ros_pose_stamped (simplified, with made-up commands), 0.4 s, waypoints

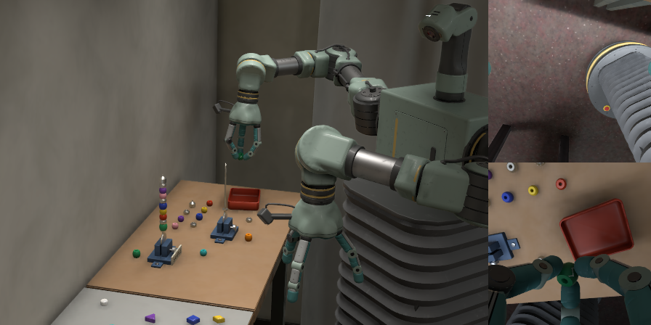R 209 -574 159, 14 5 -99, -99 -5 -14, 14, tips 0 -16 146, 12 7 146, -13 9 146. L 495 170 202, 0 0 -100, 0 -100 0, 142, tips 0 82 147, 71 -41 147, -71 -41 147. Base. Camera 1225 1135 844, -49 -81 -34, -86 51 2
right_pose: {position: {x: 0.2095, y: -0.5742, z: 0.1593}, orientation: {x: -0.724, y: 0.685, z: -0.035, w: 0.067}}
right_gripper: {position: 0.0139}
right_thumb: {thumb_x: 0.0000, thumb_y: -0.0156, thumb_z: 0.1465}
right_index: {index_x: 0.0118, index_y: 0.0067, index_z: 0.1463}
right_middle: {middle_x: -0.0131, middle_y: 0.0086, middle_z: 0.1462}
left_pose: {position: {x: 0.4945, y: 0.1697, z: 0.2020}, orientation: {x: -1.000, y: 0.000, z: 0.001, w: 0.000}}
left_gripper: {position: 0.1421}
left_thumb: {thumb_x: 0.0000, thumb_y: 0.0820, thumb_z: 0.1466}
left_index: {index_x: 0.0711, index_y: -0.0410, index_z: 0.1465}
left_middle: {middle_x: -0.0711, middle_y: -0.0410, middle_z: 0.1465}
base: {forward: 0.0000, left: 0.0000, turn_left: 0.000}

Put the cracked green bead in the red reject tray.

right_pose: {position: {x: 0.1906, y: -0.5948, z: 0.0773}, orientation: {x: -0.825, y: 0.565, z: -0.006, w: 0.005}}
right_gripper: {position: 0.0006}
right_thumb: {thumb_x: 0.0005, thumb_y: -0.0077, thumb_z: 0.1429}
right_index: {index_x: 0.0033, index_y: 0.0022, index_z: 0.1418}
right_middle: {middle_x: -0.0031, middle_y: 0.0011, middle_z: 0.1407}
left_pose: {position: {x: 0.4946, y: 0.1697, z: 0.2020}, orientation: {x: -1.000, y: 0.000, z: 0.001, w: 0.000}}
base: {forward: 0.0000, left: 0.0002, turn_left: 0.000}
